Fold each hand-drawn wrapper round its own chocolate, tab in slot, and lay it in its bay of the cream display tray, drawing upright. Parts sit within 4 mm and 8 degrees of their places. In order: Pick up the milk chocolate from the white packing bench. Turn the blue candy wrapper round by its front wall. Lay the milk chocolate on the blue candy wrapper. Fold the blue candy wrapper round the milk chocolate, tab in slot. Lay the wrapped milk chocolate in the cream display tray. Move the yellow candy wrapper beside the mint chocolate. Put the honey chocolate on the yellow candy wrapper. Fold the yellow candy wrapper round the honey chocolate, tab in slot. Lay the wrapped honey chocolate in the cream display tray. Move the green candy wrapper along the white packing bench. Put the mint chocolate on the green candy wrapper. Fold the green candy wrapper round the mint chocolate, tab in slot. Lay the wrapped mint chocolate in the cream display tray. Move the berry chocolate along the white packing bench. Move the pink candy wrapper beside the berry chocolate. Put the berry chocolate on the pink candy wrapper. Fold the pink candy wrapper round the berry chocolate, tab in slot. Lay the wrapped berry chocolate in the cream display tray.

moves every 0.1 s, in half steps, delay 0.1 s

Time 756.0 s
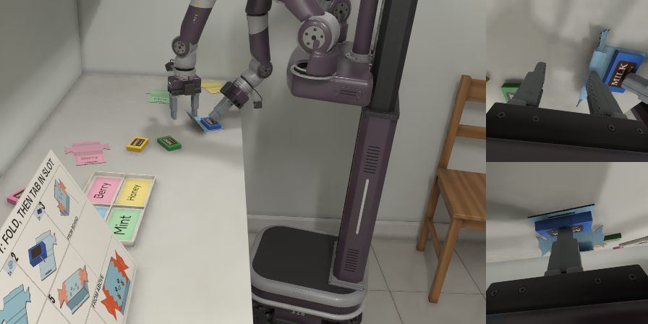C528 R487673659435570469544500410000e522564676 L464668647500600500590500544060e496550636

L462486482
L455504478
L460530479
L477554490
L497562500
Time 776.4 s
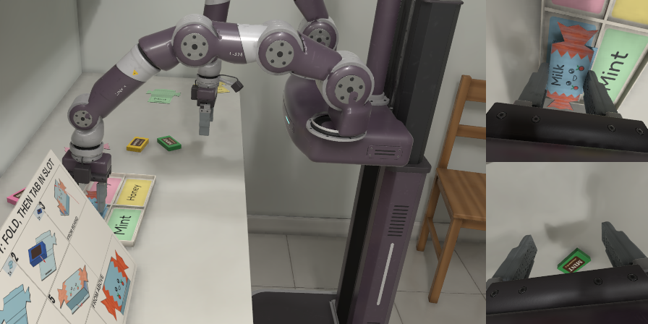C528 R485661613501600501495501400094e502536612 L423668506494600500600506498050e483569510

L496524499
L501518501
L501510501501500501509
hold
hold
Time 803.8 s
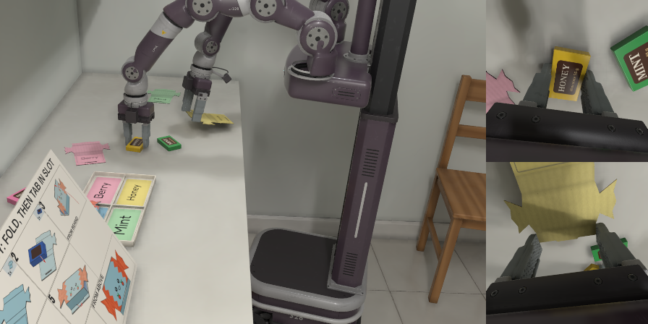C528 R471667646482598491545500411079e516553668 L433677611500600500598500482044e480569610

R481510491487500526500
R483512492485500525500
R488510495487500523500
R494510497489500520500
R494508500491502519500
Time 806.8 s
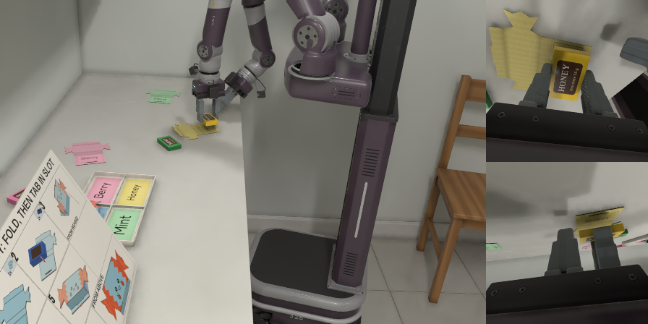C528 R490669671437570468545499411000e517560688 L483672652501600500589500545044e502549640

hold
hold
L500504497
L497512494
L498514496
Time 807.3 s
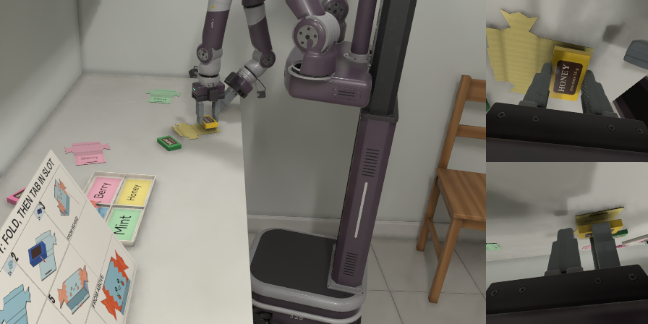C528 R490669671437570468545500411000e518560687 L483674652501600500589499545044e501550640

L500512497
L501510499
L501506499499502501516
hold
hold
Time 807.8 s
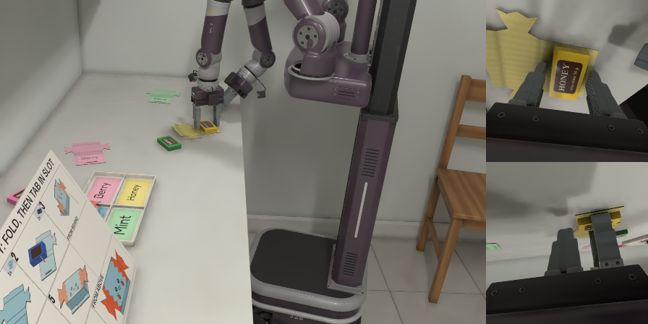C528 R490669671437570468545500411000e518560687 L482677651500600500590500544060e500553641

L501498501
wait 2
L501496499
L501482499
R501498499 L493468496
R500498492 L464468483
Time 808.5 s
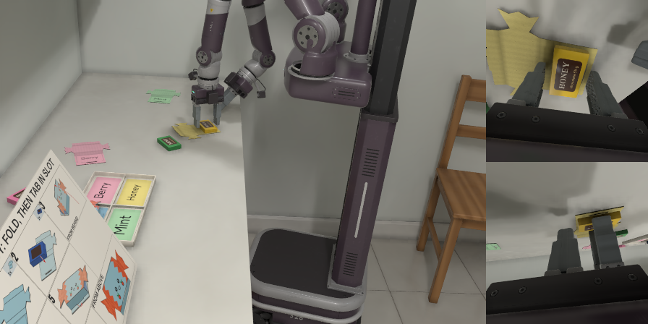C528 R490669671437570468545499411000e518560687 L482674651500600500590500544060e500552641

R496500480 L432480465
R489502465 L410492453
R484502450 L400498449500500500500
R485500443500502500500 L396498448
R486500441 L400500449
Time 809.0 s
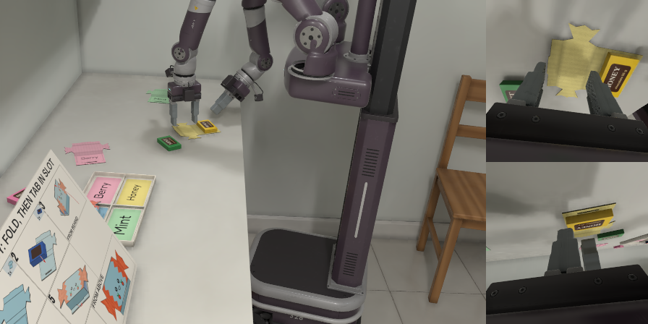C528 R487669663437570468545500411000e519560681 L462671641501600500590499544060e494552631

R488502448 L422510461
R490504458 L448522474
R495508476 L475526488
R500512492500500500500 L494522497
R501514499 L501512501
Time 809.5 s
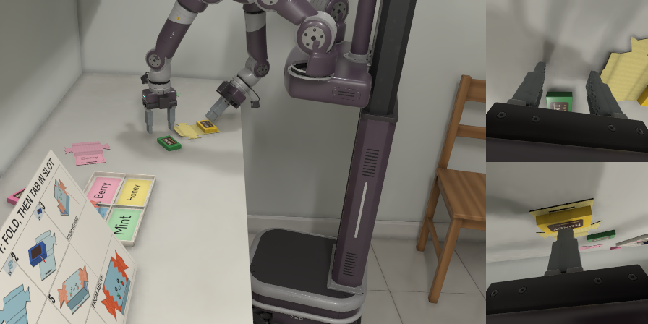C528 R484671652436571469544500410000e521561670 L447675633501600500590499544060e486561624

R504514501
R503512500
R503510503
hold
hold
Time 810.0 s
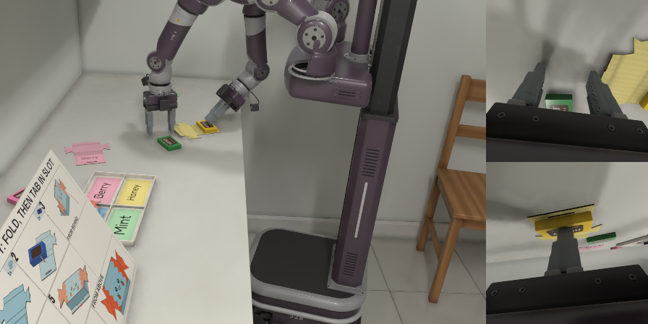C528 R484673652436570468544500410000e521564669 L447676634500600500590500544060e486562624

hold
hold
R506512503 L504504501
R506514503 L507510504
L512510505
L513502507
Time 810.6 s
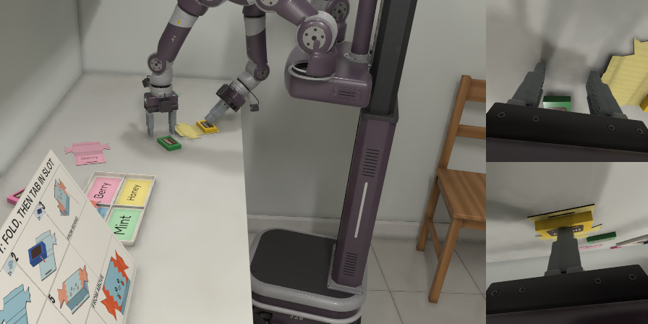C528 R484673652435569468544500410000e520564670 L448678634500600500590500544060e486563625

L510492507
L507486504
L506484503
L507484504
L512484505
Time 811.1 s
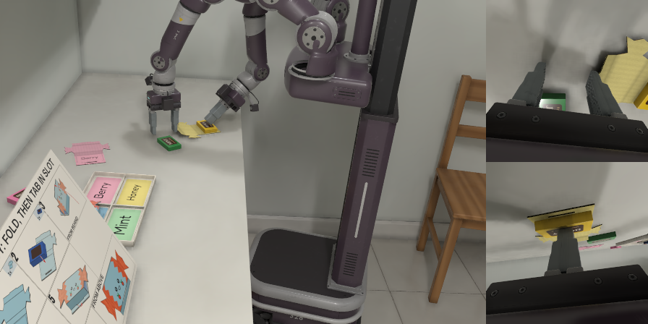C528 R484673652435569468544500410000e520564670 L450676635500600500590500544059e487561626

L514486508
L517488508
L519488509
L519480509
L519472509
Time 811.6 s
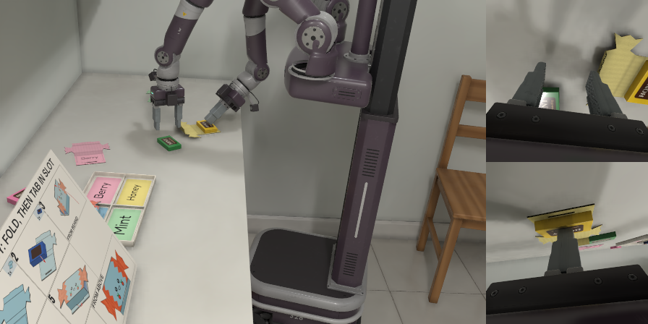C528 R484673652435569468544500410000e520564670 L453672636499600500590501544059e489557626

L525468512
L530470514
L535480518
L538490518
L536498517
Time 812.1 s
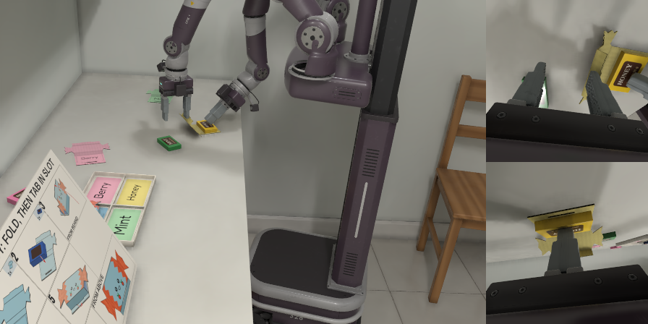C528 R484673652435569468544500410000e520564670 L459666640500600500590501544059e493550628

L533502517
L532506516
L530508514
L520506511
L507504504
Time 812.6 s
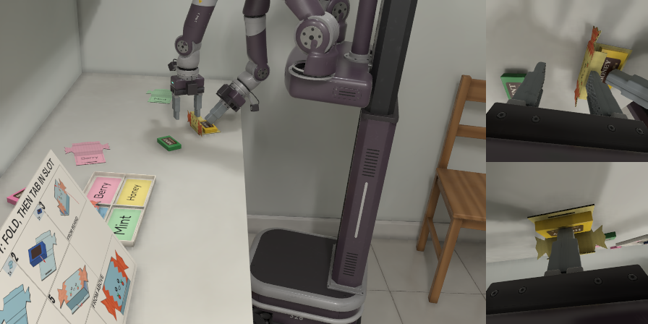C528 R484673652435569468544500410000e520564670 L467666643500600500590500544060e497547631

L491496495
L481488491
L483490492
L488498495
L490506496
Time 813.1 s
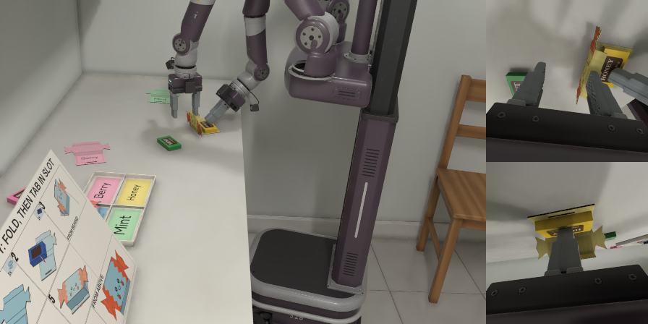C528 R484673652435569468544500410000e520564670 L465664642500600500590500544060e496547631

L487512493
L484516494
L484516494
L490512496
L493504496
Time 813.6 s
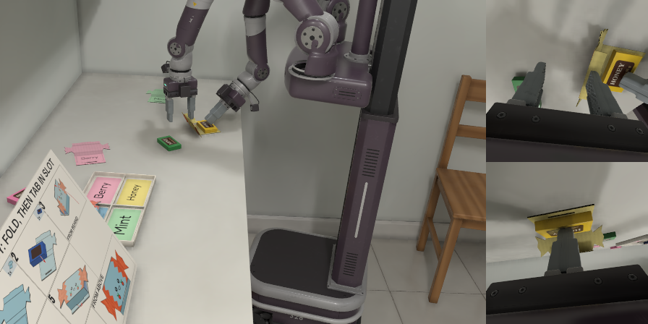C528 R484673652435569468544500410000e520564670 L462667641501600500590500544060e494550629

L480492489
L462486482
L454504479
L458530480
L477554490
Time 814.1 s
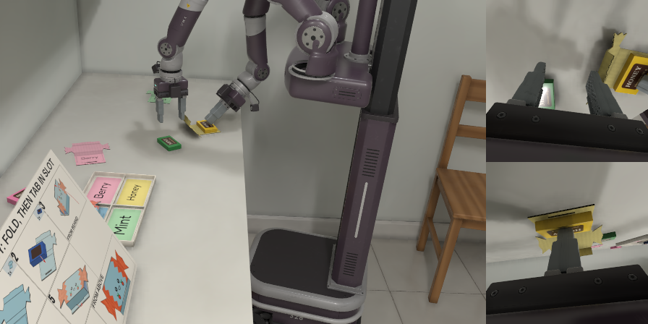C528 R484673652435569468544500410000e520564670 L454668637501600500590500544060e491552627

L499562499
L519544509
L533518517
L548502522
L553500525
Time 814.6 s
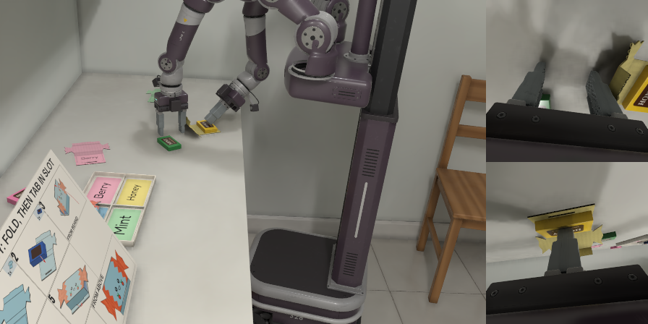C528 R484673652435569468544500410000e520564670 L455678638500600500590500544060e488561628

L545500522
L532498516
L517494508
L510492504
L509490502
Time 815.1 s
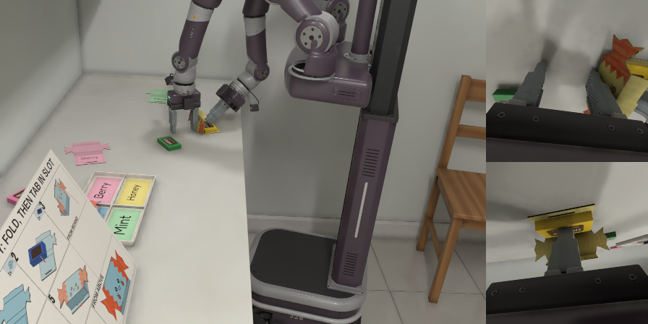C528 R484673652435569468544500410000e520564670 L464678642499600500590501544059e492558632

L510488504
L513490507
L516492506
L519496509
L520500508
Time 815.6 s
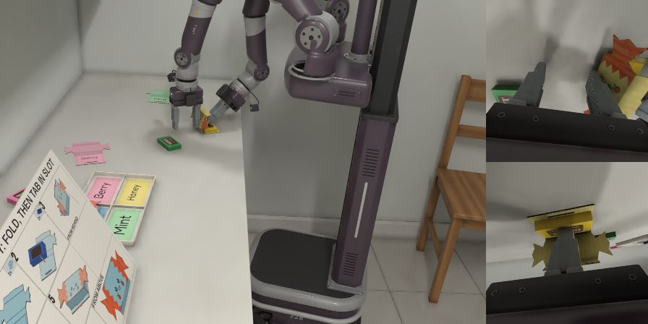C528 R484673652435569468544500410000e520564670 L466675643499600500590501544059e493555633

L516502506
L506500503
L486492492
L471480484
L467460483
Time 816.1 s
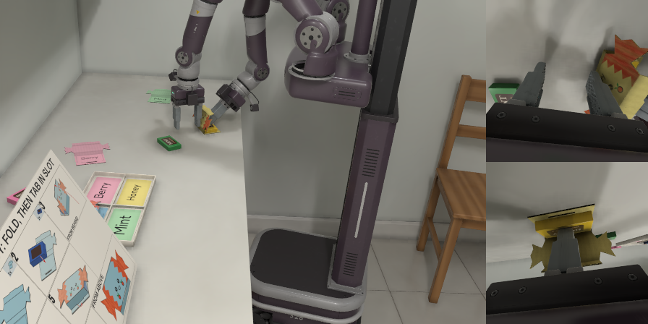C528 R484673652435569468544500410000e520564670 L466674643500600500590500544060e494554633

L474446487
L486446495
L497456500
L501474501
hold
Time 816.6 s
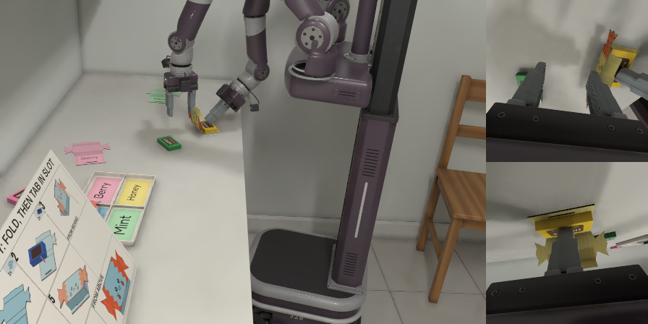C528 R484673652435569468544500410000e520564670 L462662641500600500590500544060e496547629

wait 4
L500500500
hold
L500500500
hold
hold
L512500505
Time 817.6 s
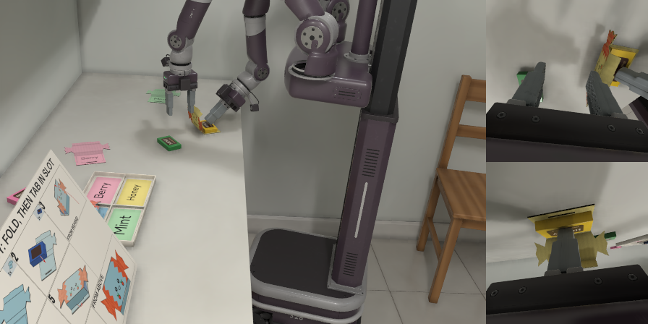C528 R484673652435569468544500410000e520564670 L462662641500600500590500544060e496546629

R506512503 L525498512
R506504503 L536500517
R507494507 L543502521
R509490522 L545504522
R516488542 L540506521
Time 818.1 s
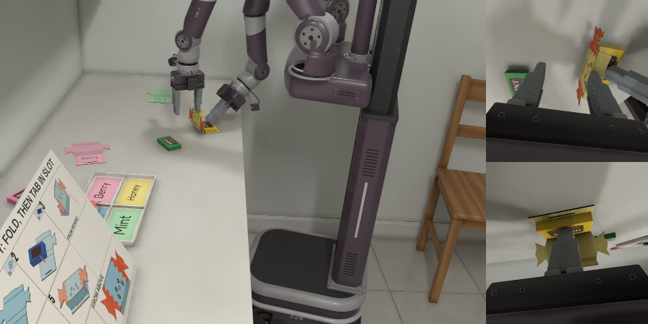C528 R484673652436570468544500410000e521563670 L467662643500600500590500544060e499544631

R524492563 L538510518
R526492573 L533512514
R525494567 L529516513
R519494553 L526522510
R513496531 L522528509
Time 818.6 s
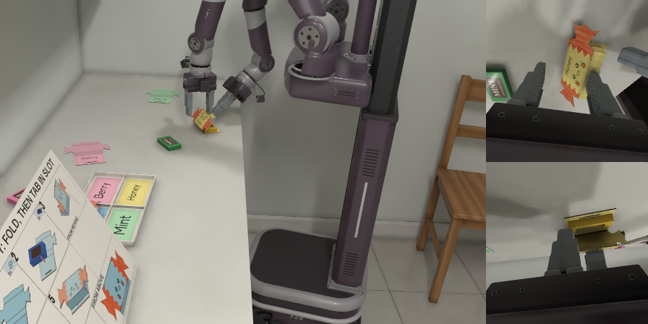C528 R490670667437571468544500410000e518561683 L477665648500600500590500544060e502544636

R505498513 L517530508
R501500501 L513530504
L507526501
L503516500
hold
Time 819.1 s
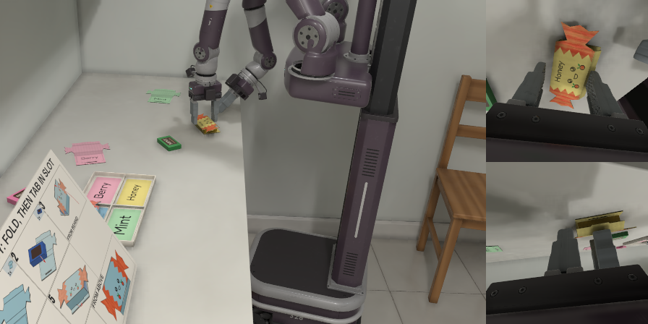C528 R491670671437570468544500410000e518561687 L480672650500600500590500544060e501550639

hold
hold
hold
L501502499
L500506500500498500500
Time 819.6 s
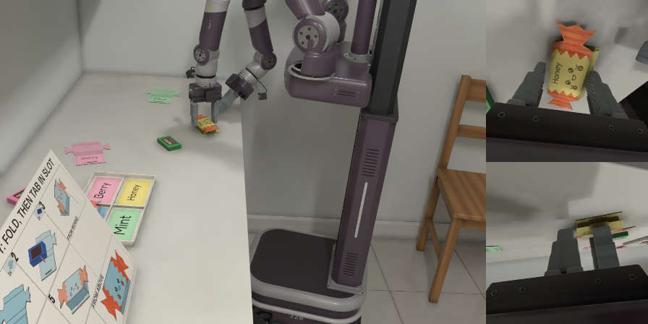C528 R491670671436571468544500410000e518561687 L480674650500600500590500544060e500551639

L500508500
L500508500
hold
L501502499
hold
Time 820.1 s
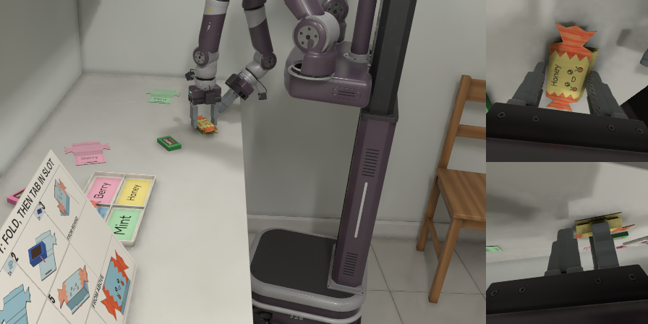C528 R491670671437571468544500410000e518561687 L480675650501600500589500545060e499552639

L501500499500500500497
hold
L500498500500500500497
hold
L503498500501500499497
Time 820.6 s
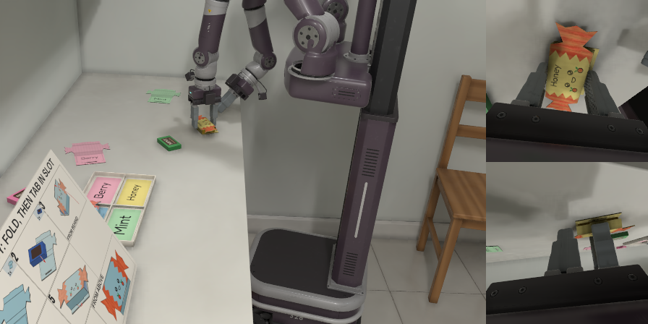C528 R491670671437571468544500410000e518561687 L480676650501600500589500545054e499552639

L503500500504500496500
L504500501505500491497
L506502503505500488500
L507504501
L507508501500500500500
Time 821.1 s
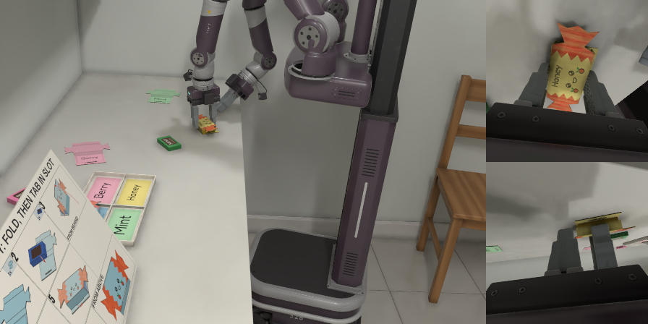C528 R491670671436571468544500410000e518561687 L481675650506600503589493545050e498553638

L509508502499500504500
L509510502496502507500
L507510501496500507500
L506510500496500507500
L506508500
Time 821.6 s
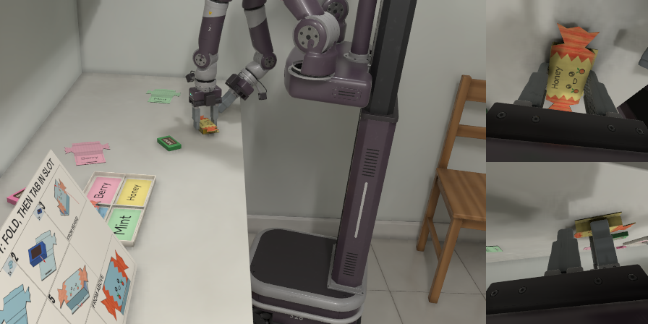C528 R491670671436571468544500410000e518562687 L481677651502600501590498545051e499554639

hold
hold
hold
L500498500500500500500
hold
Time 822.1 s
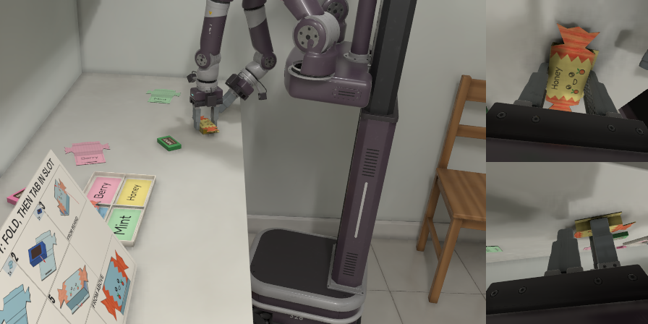C528 R491670671437571468544500410000e517562687 L481677651500600500590500545051e499554640

hold
L503498500
hold
L503498500500500500508
hold
hold
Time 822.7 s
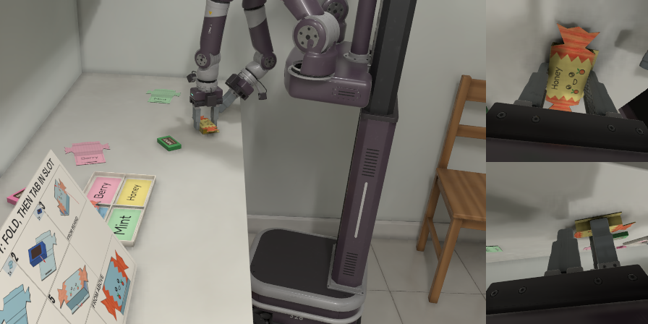C528 R491670671436571468544500410000e518561687 L481677651500600500590500545055e499553640

hold
hold
L503492500
L506486500500500500497
L506488500
L503494500500500500497
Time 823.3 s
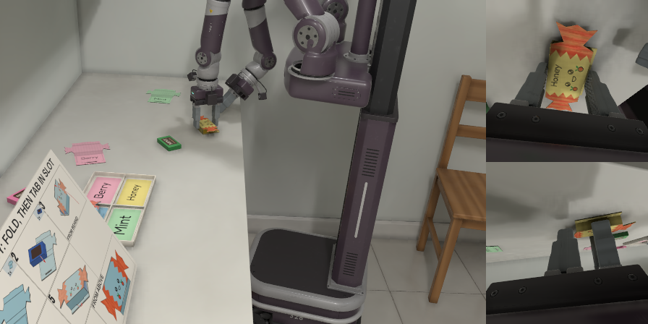C528 R491670671437571468544500410000e518561687 L482676651500600500590500545055e500552640

hold
L500498500500500500497
hold
L501498501500500500497
hold
L503498500500500500497
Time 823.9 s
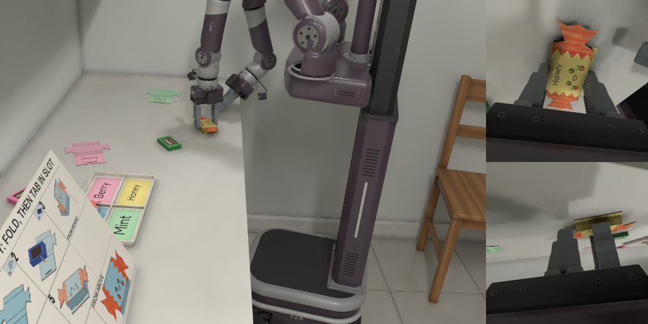C528 R491670671437571468544500410000e518562687 L482675651500600500590500545051e500552640

hold
L501498499500500500497
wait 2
R503496500
R501482501 L501488501
R502468507503504497516 L501476499
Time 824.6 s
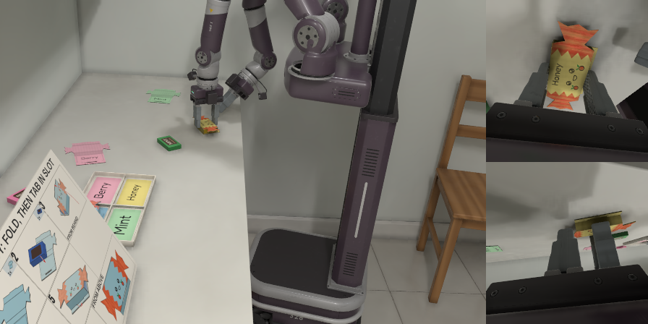C528 R491670671437571468544500410000e518561687 L482675651500600500590500545050e500552640

R510466536507516487500 L500462492500504500500
R520474570512528473523 L499456480500510500500
R530484601513540460500 L490464455500524500500
R534492616512548451522 L484478428500538500500
R539494620511550447500 L479490407500548500500
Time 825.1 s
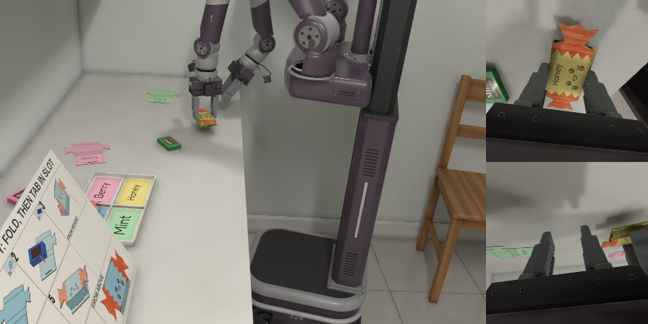C528 R495663684445582484527499404039e521547692 L481667646500600500593500537050e502544635

R542494620508552444523 L479494399499552499500
R544492617502552445500 L479496396497554500500
R543492610498548449500 L481496403499550501500
R530494571497532468500e489488550 L488498437499532501500e494500462
R513496531 L496498475
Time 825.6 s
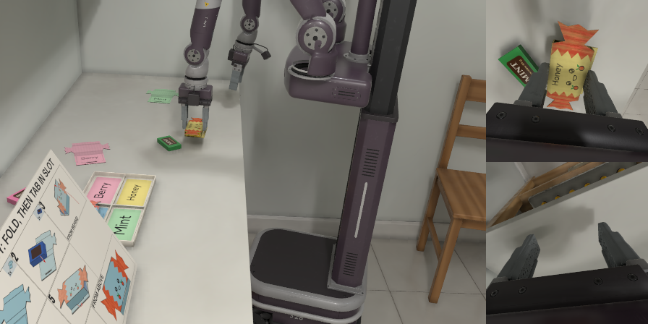C528 R506662715489599501480498402085e524536710 L474665619500600501599500490050e498543617

hold
hold
hold
R505496510500504494509 L496498478500512500500
R511496529499512486500 L486498441500532500500
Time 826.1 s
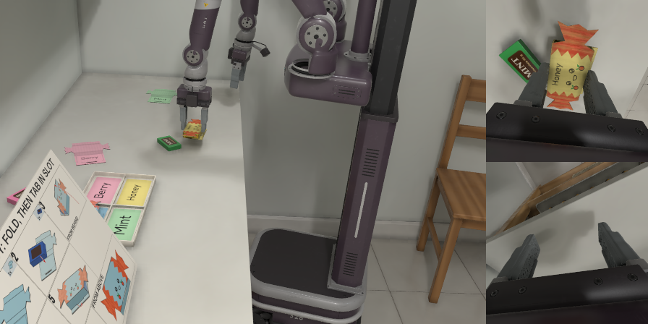C528 R507662717492600501477499403085e523536713 L474665618500600500599500487050e498543615

R511496532498514485500 L483496424500538500500
R508498518 L486496435500532500500
L493498461500520500500
L499498483
hold
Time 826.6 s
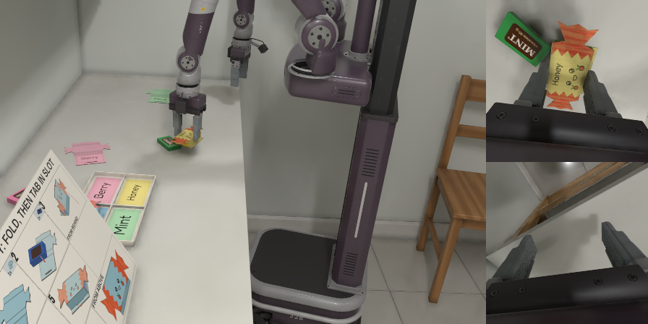C528 R509661721500600500471500404094e520535717 L471665604500600501593500462050e496543605

hold
hold
hold
B500501501
B503504510
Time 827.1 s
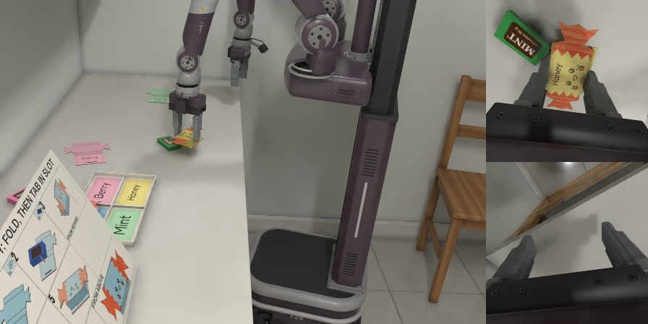C528 R509661721500600500471500404094e520535717 L471665604500600500593500462050e496543605

B507511527
B511519545
B513525557
B514527562
B514526559
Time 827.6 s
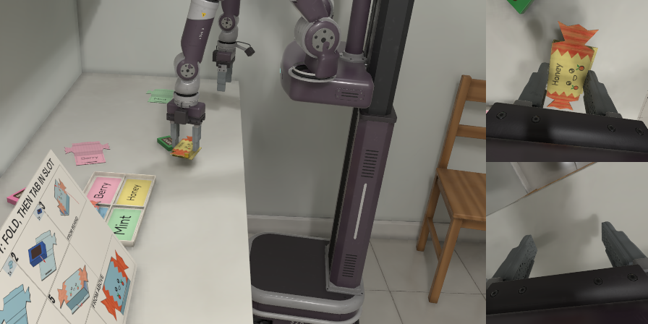C528 R493661704500600500484500401094e508535704 L471665582500600500597500475050e497543589

B512521549
B508514532
hold
hold
hold
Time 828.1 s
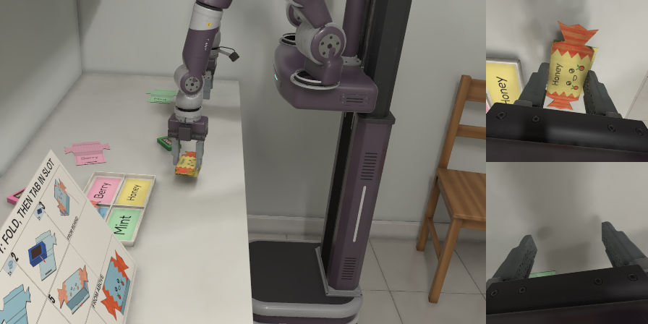C528 R482661685500600501496500400094e494535685 L475665562500600501599500488050e500543570

hold
hold
hold
hold
hold
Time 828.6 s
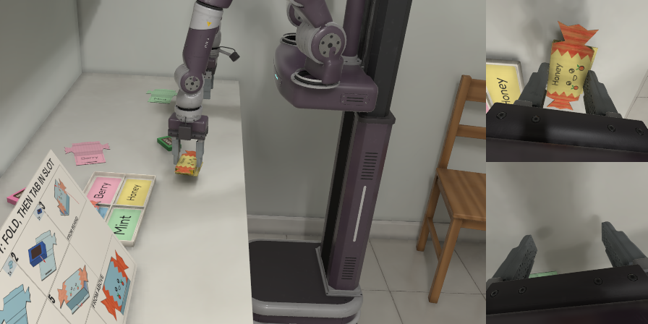C528 R482661686500600500496500400094e494535685 L475665562500600500599500487050e500543570

Re508502500 L488496486500498500500e506508497
L472492469500494500500e502514486
L448488444500490500500e495516473
L435486429499488501500e483520465
L441490437499488501500
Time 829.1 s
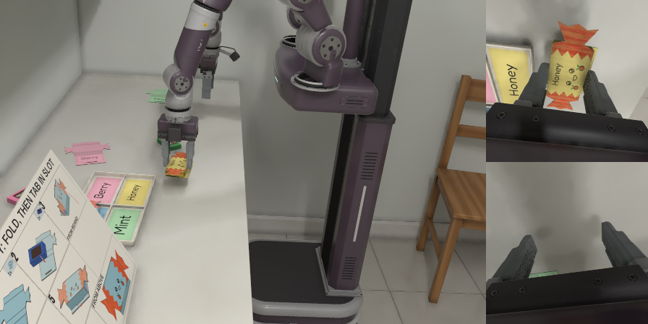C528 R482661686499600500496500400094e496535685 L467664554500600500600500492050e500545567

L459492456499492501500
L481494477499496501500
hold
hold
hold
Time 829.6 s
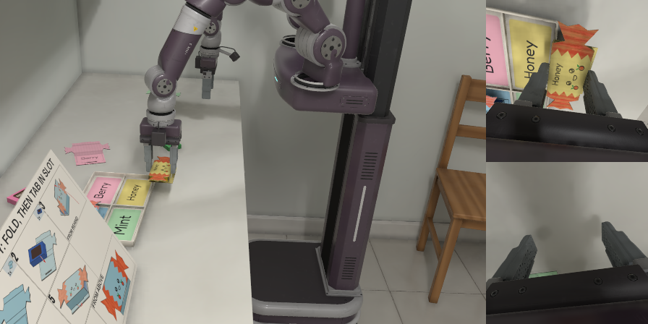C528 R482661686500600500496500400094e495535685 L460663546500600500600500497050e497549562

L490500499
L477504495
L461510492
L449514488
L443516485
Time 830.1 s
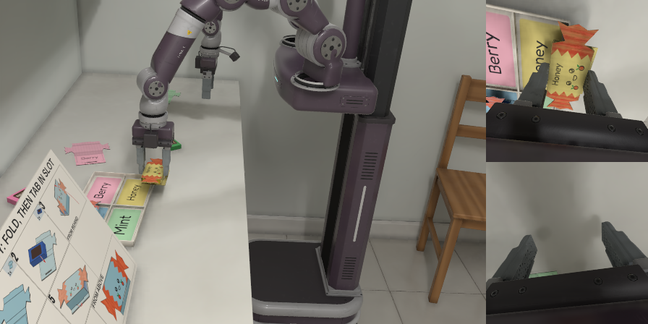C528 R482661686500600500496500400094e495535685 L454664545500600500600500497050e495552562

L443518485500498500500
L456522489
L473526494
L489526498
L499522499
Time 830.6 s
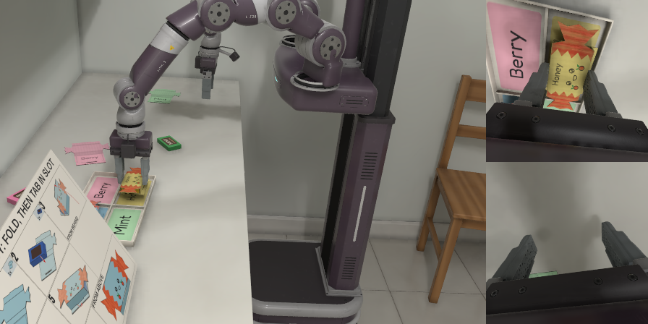C528 R482661686500600500496500400094e495535685 L442671542501600500600499498050e489564561

L503514500
L501508501499500501509
hold
L501500501
hold
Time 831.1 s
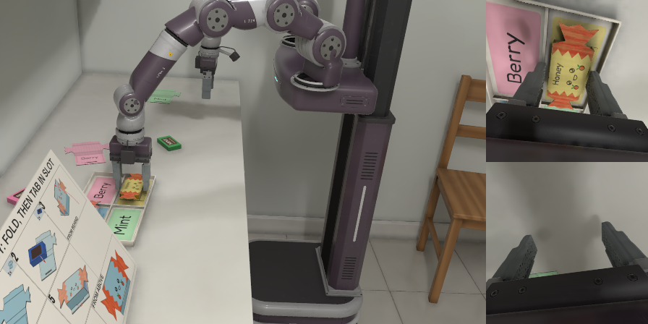C528 R482661686500600500496500400094e495535685 L442674542500600500600500498059e488567560

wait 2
L503496500
L501488501
L501478501
L501464501
L503454500
L501458501
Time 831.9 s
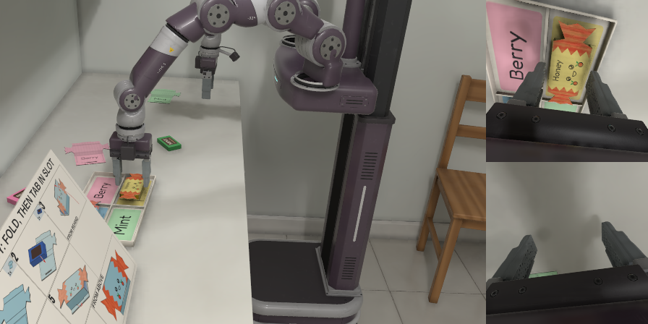C528 R482661686500600500496500400094e495535685 L442670542500600500600500498059e488564561

L501470501
hold
hold
hold
R489500515500512500500 L505498515501514501500
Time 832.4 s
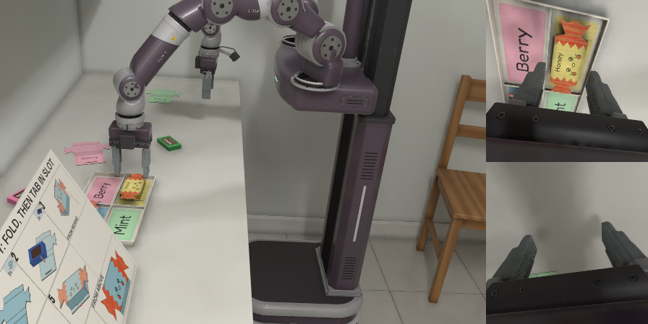C528 R482661686500600500496500400094e495535685 L442664542500600500600500498059e490560561

R474502534500528500500 L508498532501530501500
R454504558500550500500 L512498558500554500500
R439506577500568500500 L515498579500572500503
R430506588500578500500 L518500590500584500500
R429508589500580500500 L519500591500586500504
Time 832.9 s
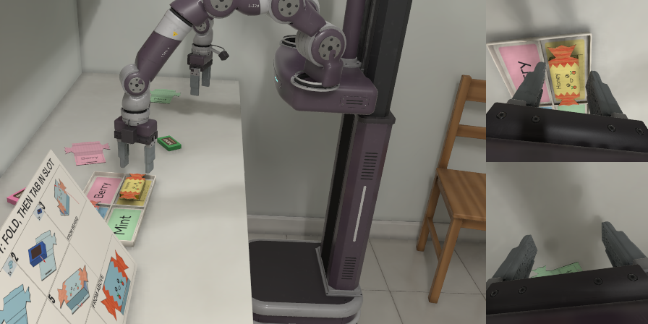C528 R473662696500600500464500407094e493538693 L444664553500600500593500464059e490556567

R430506588501578501500 L521500590501586499500
R430506588501578501500 L519500591501586499500
R427506588501580501500 L519502591501588499500
R427506588500580503500 L518502590501588501503
R430508585502576504500 L521502590503586500500
